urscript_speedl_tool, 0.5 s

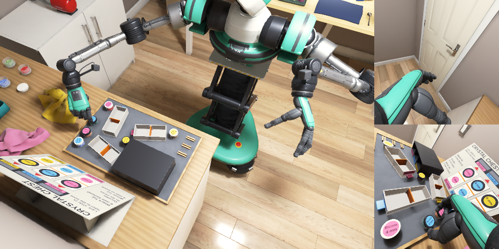R -412 903 610, 0 100 0, 32 0 -95, 30, tips 15 16 124, 15 78 126, 6 44 75, -10 40 66, -21 39 59. L 288 682 371, -63 65 -42, -66 -17 73, 96, tips 15 12 123, 21 -106 124, 4 -106 125, -13 -107 122, -28 -104 102. Base. Camera 976, 0 85 53, 100 0 0

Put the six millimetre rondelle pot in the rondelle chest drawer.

speedl(in_tool([0.000, 0.002, 0.042, 0.00, 0.00, 0.00]), a=5) # right
rq_move(174) # right
set_thumb([0.000, 0.000, 0.000]) # right
set_index([0.000, 0.000, 0.000]) # right
set_middle([0.000, 0.000, 0.000]) # right
set_ring([0.000, 0.000, 0.000]) # right
set_little([0.000, 0.000, 0.000]) # right
speedl(in_tool([0.000, 0.000, 0.000, 0.00, 0.00, 0.00]), a=5) # left
rq_move(0) # left
set_thumb([0.000, 0.000, 0.000]) # left
set_index([0.000, 0.000, 0.000]) # left
set_middle([0.000, 0.000, 0.000]) # left
set_ring([0.000, 0.000, 0.000]) # left
set_little([0.000, 0.000, 0.000]) # left
set_base([0.000, 0.000, 0.000])
